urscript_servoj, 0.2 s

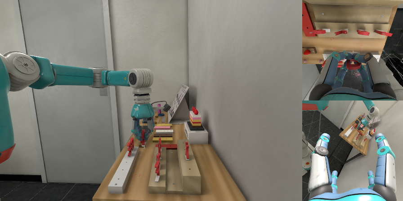R joints 51 34 -16 93 110 -88 51, 447 -91 313, -22 88 -43, 98 19 -11, 126, tips 0 -73 123, 72 0 123, 0 72 123, -72 0 123. L joints 21 85 -23 114 -95 88 -1, 361 456 126, 0 -1 -100, 83 -56 1, 7, tips 0 8 122, 10 0 120, 0 -13 121, -14 0 121. Torso joints 478. Camera 543 -60 340, -27 95 -14, 96 27 -5
servoj([0.8973, 0.5850, -0.2805, 1.6281, 1.9161, -1.5424, 0.8818]) # right
rq_move(0) # right
set_thumb([0.000, -0.073, 0.123]) # right
set_index([0.072, 0.000, 0.123]) # right
set_middle([0.000, 0.072, 0.123]) # right
set_ring([-0.072, 0.000, 0.123]) # right
servoj([0.3596, 1.4766, -0.3947, 1.9974, -1.6615, 1.5344, -0.0244]) # left
rq_move(240) # left
set_thumb([0.000, 0.008, 0.122]) # left
set_index([0.010, 0.000, 0.120]) # left
set_middle([0.000, -0.013, 0.121]) # left
set_ring([-0.014, 0.000, 0.121]) # left
set_torso([0.478])

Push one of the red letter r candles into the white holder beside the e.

servoj([0.1683, 1.5988, -0.3232, 2.1501, -1.6400, 1.4002, 0.0216]) # left
rq_move(255) # left
set_thumb([0.000, -0.006, 0.112]) # left
set_index([-0.003, 0.001, 0.112]) # left
set_middle([-0.001, 0.004, 0.111]) # left
set_ring([0.005, 0.001, 0.110]) # left
